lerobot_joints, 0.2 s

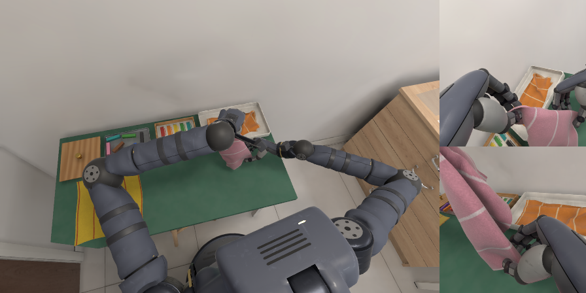R joints 51 71 -69 123 -98 25 -128, 455 -129 102, -14 76 -64, 98 18 0, 14, tips 16 36 123, 21 64 124, 4 65 125, -13 63 121, -27 64 109. L joints 96 19 -74 112 63 -80 59, 479 -79 278, 13 -10 -99, -81 57 -17, 1, tips 15 -40 124, 21 -55 126, 4 -56 126, -13 -50 122, -27 -53 110. Torso joints 589. Base. Camera 110 106 924, 45 -16 -88, -28 -96 3
{"right_j1.pos": 51.4, "right_j2.pos": 71.1, "right_j3.pos": -68.9, "right_j4.pos": 123.3, "right_j5.pos": -98.5, "right_j6.pos": 24.7, "right_j7.pos": -128.4, "right_grip.pos": 14, "right_thumb_x.pos": 15.8, "right_thumb_y.pos": 35.5, "right_thumb_z.pos": 123.1, "right_index_x.pos": 20.8, "right_index_y.pos": 63.7, "right_index_z.pos": 124.4, "right_middle_x.pos": 3.9, "right_middle_y.pos": 64.9, "right_middle_z.pos": 124.7, "right_ring_x.pos": -12.8, "right_ring_y.pos": 62.9, "right_ring_z.pos": 121.4, "right_little_x.pos": -27.4, "right_little_y.pos": 64.5, "right_little_z.pos": 109.3, "left_j1.pos": 96.3, "left_j2.pos": 18.5, "left_j3.pos": -73.7, "left_j4.pos": 111.6, "left_j5.pos": 62.8, "left_j6.pos": -79.8, "left_j7.pos": 58.9, "left_grip.pos": 1, "left_thumb_x.pos": 15.0, "left_thumb_y.pos": -39.5, "left_thumb_z.pos": 123.9, "left_index_x.pos": 21.0, "left_index_y.pos": -54.5, "left_index_z.pos": 125.5, "left_middle_x.pos": 4.0, "left_middle_y.pos": -56.3, "left_middle_z.pos": 125.5, "left_ring_x.pos": -12.9, "left_ring_y.pos": -50.1, "left_ring_z.pos": 121.8, "left_little_x.pos": -27.2, "left_little_y.pos": -52.7, "left_little_z.pos": 109.5, "t1.pos": 589.1, "forward.pos": 0.0, "left.pos": 0.0, "turn_left.pos": 0.0}

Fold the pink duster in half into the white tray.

{"right_j1.pos": 51.4, "right_j2.pos": 71.1, "right_j3.pos": -68.9, "right_j4.pos": 123.3, "right_j5.pos": -98.5, "right_j6.pos": 24.7, "right_j7.pos": -128.3, "right_grip.pos": 0, "right_thumb_x.pos": 16.3, "right_thumb_y.pos": 45.5, "right_thumb_z.pos": 120.1, "right_index_x.pos": 20.8, "right_index_y.pos": 57.9, "right_index_z.pos": 123.3, "right_middle_x.pos": 3.9, "right_middle_y.pos": 61.7, "right_middle_z.pos": 123.5, "right_ring_x.pos": -12.8, "right_ring_y.pos": 61.4, "right_ring_z.pos": 121.4, "right_little_x.pos": -27.3, "right_little_y.pos": 63.1, "right_little_z.pos": 109.3, "left_j1.pos": 96.3, "left_j2.pos": 18.5, "left_j3.pos": -73.7, "left_j4.pos": 111.6, "left_j5.pos": 62.8, "left_j6.pos": -79.8, "left_j7.pos": 58.9, "left_grip.pos": 0, "left_thumb_x.pos": 14.9, "left_thumb_y.pos": -40.0, "left_thumb_z.pos": 123.8, "left_index_x.pos": 20.8, "left_index_y.pos": -53.7, "left_index_z.pos": 125.0, "left_middle_x.pos": 4.0, "left_middle_y.pos": -56.2, "left_middle_z.pos": 125.6, "left_ring_x.pos": -12.9, "left_ring_y.pos": -50.0, "left_ring_z.pos": 121.8, "left_little_x.pos": -27.1, "left_little_y.pos": -52.7, "left_little_z.pos": 109.5, "t1.pos": 589.1, "forward.pos": 0.0, "left.pos": 0.0, "turn_left.pos": 0.0}
